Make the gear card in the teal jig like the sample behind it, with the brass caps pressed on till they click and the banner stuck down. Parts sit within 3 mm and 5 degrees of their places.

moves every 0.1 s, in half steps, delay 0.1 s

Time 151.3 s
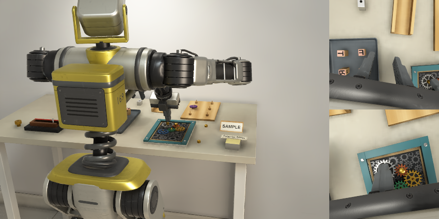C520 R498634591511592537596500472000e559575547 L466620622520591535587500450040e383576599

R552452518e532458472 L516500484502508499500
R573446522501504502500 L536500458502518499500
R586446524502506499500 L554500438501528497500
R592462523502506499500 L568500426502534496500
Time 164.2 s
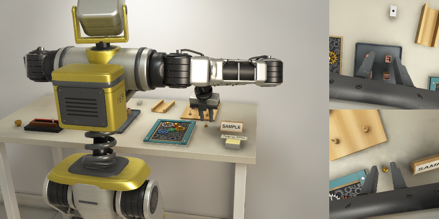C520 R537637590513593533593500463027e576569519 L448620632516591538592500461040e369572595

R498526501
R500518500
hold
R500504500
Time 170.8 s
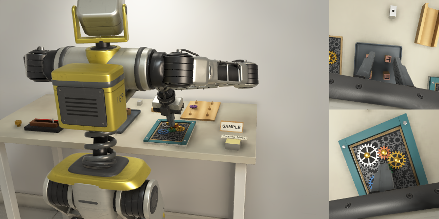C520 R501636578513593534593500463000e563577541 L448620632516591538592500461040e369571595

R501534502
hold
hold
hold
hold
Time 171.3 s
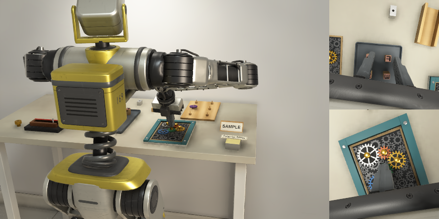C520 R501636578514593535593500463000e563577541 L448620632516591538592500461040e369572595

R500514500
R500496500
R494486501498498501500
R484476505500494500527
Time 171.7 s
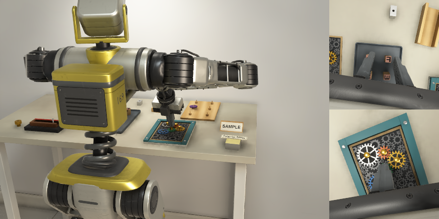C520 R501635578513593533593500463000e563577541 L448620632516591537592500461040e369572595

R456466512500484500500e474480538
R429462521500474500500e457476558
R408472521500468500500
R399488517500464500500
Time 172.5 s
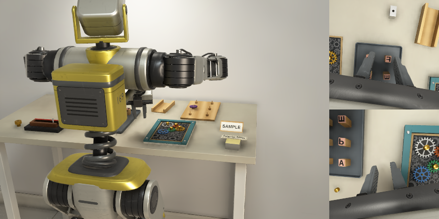C520 R466627583499594535600499505027e541574561 L448620632516591538592500461040e369572595

R396500485500462500500
R395500478500462500500e419496529
R398502472499464503500
R405502468499464503500
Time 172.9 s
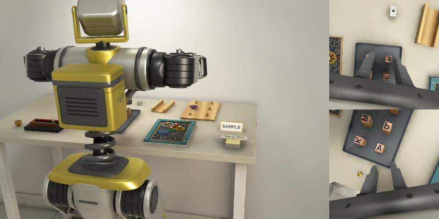C520 R443627579489593534594499533027e523575568 L448620632516591538592500461040e369571595

R419504469500468500500
R435512473500476500500
R462528483501486502500
R487540494501494502500
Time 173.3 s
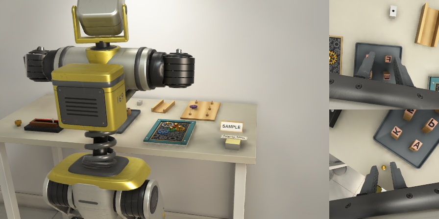C520 R427629572482594530585500552027e508575570 L448620632516591538592500461040e369571595

R497534499
R500522500
R500510500
hold
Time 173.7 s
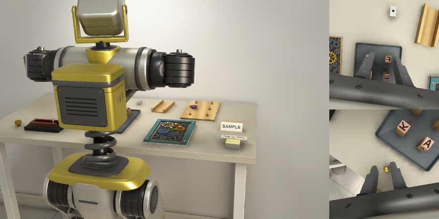C520 R426636572481593530585500553027e507579569 L448620632516591538592500461040e369571595

hold
R501502502
R501506502
R503518501
R501528502
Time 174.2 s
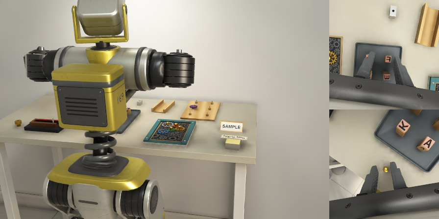C520 R426637572481593530585500553027e507579569 L448620632516591538592500461040e369571595

R500526500
R499518498
R500508500
hold
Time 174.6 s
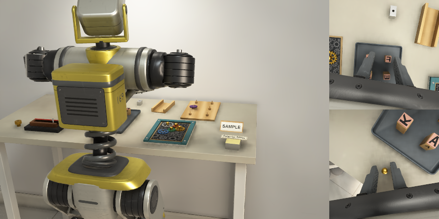C520 R426642572481593530585500553027e507582569 L448620632516591538592500461040e369572595

hold
R500500500500500500473
hold
hold
hold
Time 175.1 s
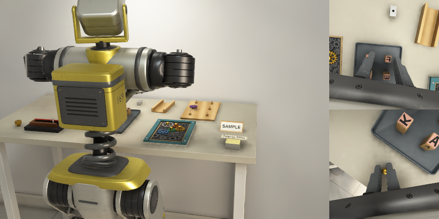C520 R426642572481593530585500553012e507582568 L448620632516591538592500461040e369572595

hold
R500492500
R500482500
R501462502
R505446501
R524444509500498500500
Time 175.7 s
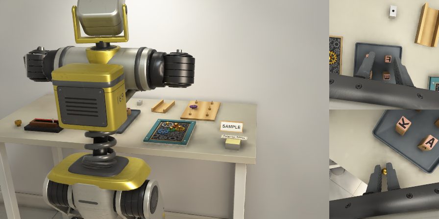C520 R426638572481593530585500553012e508580569 L448620632516591538592500461040e369572595

R547452517500496500500
R574472524499492498500
R591490525499490498500
R598498521500492500500e608480471
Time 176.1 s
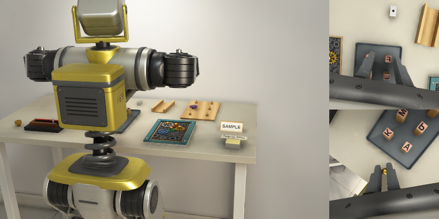C520 R436628575480593530583500556012e519574569 L448620632516591538592500461040e369572595

R601500515500492500500
R604500507500490500500
R605502497500490500500
R604502488499492498500
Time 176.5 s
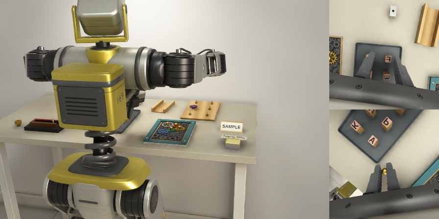C520 R458627579478593528579500562012e542571561 L448620632516591538592500461040e369571595

R601502483499492498500
R600504476500490500500e585480408
R594512470500492500500
R573526474500494500500
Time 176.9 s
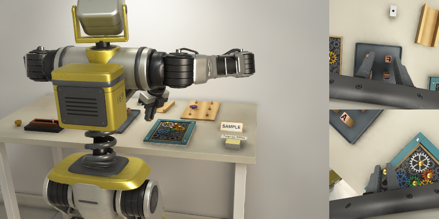C520 R480628576476593527574500567012e563567543 L448620632516591537592500461040e369572595

R549538481499496498500
R526532489499498498500
R510520497
hold
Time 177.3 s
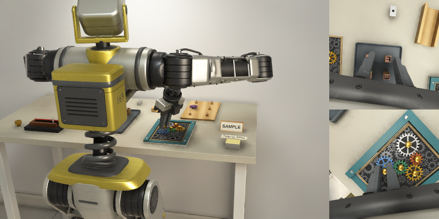C520 R492634571475593525572500570012e571569530 L448620632516591538592500461040e369572595

R500502500
hold
hold
R498500501
R496500505
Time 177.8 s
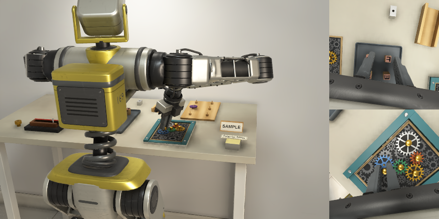C520 R492635571475594525572500569012e571569530 L448620632516591538592500461040e369572595

R494500506
R494500506
R494500506
R494502506
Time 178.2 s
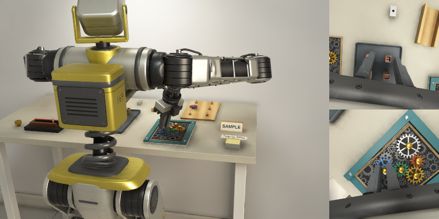C520 R491635572475594526572500569012e570569531 L448620632516591538592500461040e369572595

R496502505
R497502502
R498504501
R500508500
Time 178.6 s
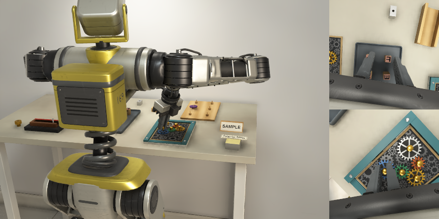C520 R490635573475594526572500569012e570570533 L448620632516591538592500461040e369572595

R500510500
R500508500
R500506500
hold
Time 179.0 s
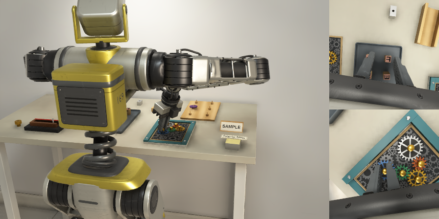C520 R490637573475594525572500569012e569571533 L448620632516591538592500461040e369572595

hold
R500500500500500500510
R500500500500500500508
hold
hold
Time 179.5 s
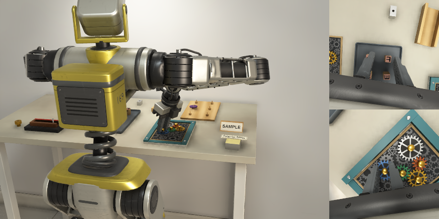C520 R490638573475593526572500569020e569571533 L448620632516591538592500461040e369572595

hold
R500492500
R500486500
R498486501
R499490503
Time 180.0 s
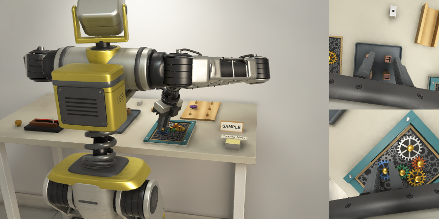C520 R490636573475593526572500569020e570570533 L448620632516591538592500461040e369572595

R498496501
hold
hold
R500500500500500500480
hold
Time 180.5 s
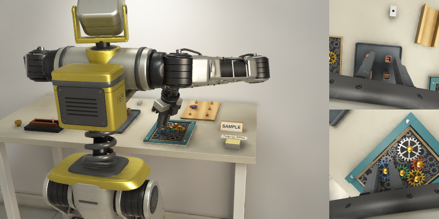C520 R490635573475593526572500569020e569570533 L448620632516591538592500461040e369572595

hold
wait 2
R500504500
R500510500
R500516500
